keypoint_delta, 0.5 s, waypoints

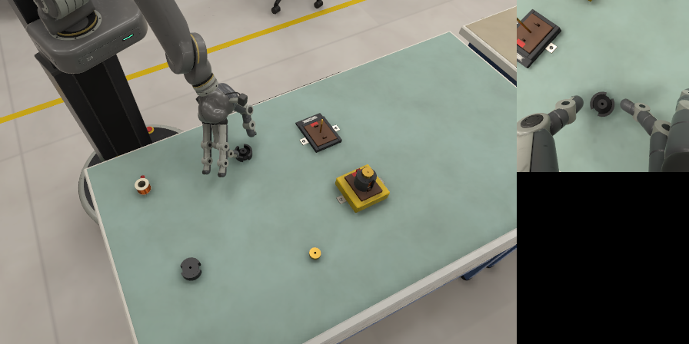R -67 851 654, 41 88 -25, -52 0 -85, 60, tips 0 -44 176, 30 122 160, 0 39 178, -30 122 160. Base. Camera 912, -2 84 55, 100 3 0

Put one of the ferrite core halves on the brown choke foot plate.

R500535501502499503498499495t500500500i500503497m500503500r500504496 B500500500
